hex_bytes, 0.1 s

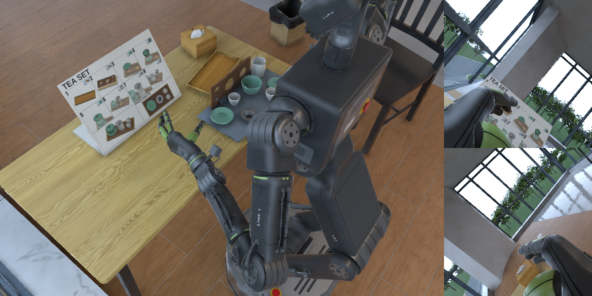R 331 846 1189, -100 3 1, 1 -5 100, 96, tips 15 -12 123, 21 106 124, 4 106 125, -13 107 122, -28 104 102. L -107 881 808, 4 3 100, 96 28 -4, 96, tips 15 12 123, 21 -106 124, 4 -106 125, -13 -107 122, -28 -104 102. Base. Camera 1158, 1 78 62, 100 -1 0

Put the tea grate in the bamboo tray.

7FD8047E78008008000008008008008008008008008008008008008008008008008118148068008008000008008008008008008008008008008008008008008008007FB7F8800
